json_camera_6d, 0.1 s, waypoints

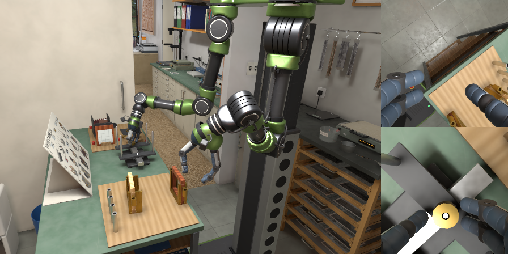R -324 81 1498, -18 90 41, 26 -36 90, 35, tips 0 -27 146, 12 26 147, -12 25 146. L 16 134 786, -28 92 27, -92 -33 19, 46, tips 0 32 145, 12 -31 147, -12 -31 147. Base. Camera 1605, 4 -93 -38
{"right": {"position": [-0.324, 0.081, 1.498], "rotation": [-0.949, -0.265, 0.170, 0.260, -0.357, 0.897], "gripper": 0.035, "thumb": [0.000, -0.027, 0.146], "index": [0.012, 0.026, 0.147], "middle": [-0.012, 0.025, 0.146]}, "left": {"position": [0.016, 0.134, 0.786], "rotation": [-0.268, 0.193, -0.944, -0.923, -0.333, 0.194], "gripper": 0.046, "thumb": [0.000, 0.032, 0.145], "index": [0.012, -0.031, 0.147], "middle": [-0.012, -0.031, 0.147]}, "base": [0.000, 0.000, 0.000]}

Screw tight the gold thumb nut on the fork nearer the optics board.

{"right": {"position": [-0.325, 0.081, 1.499], "rotation": [-0.976, -0.138, -0.167, -0.103, -0.381, 0.919], "gripper": 0.036, "thumb": [0.000, -0.027, 0.146], "index": [0.012, 0.026, 0.147], "middle": [-0.012, 0.025, 0.146]}, "left": {"position": [0.015, 0.135, 0.785], "rotation": [-0.268, 0.193, -0.944, -0.923, -0.333, 0.194], "gripper": 0.046, "thumb": [0.000, 0.032, 0.145], "index": [0.012, -0.031, 0.147], "middle": [-0.012, -0.031, 0.147]}, "base": [0.000, 0.000, 0.000]}
